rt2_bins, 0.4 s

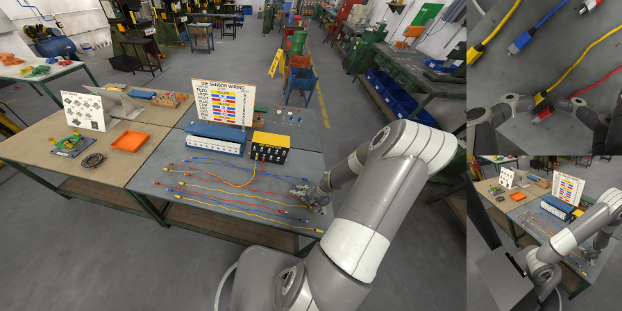R 514 -135 25, -1 1 -100, 65 76 0, 26, tips 0 -25 157, 30 124 158, 0 23 160, -30 124 157. Base. Camera 16 179 889, 64 19 -74, 29 -96 0

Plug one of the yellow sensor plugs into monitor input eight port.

0 126 129 111 127 127 128 211 128 128 128 128 128 128 128 128 128 128 128 128 128 128 128
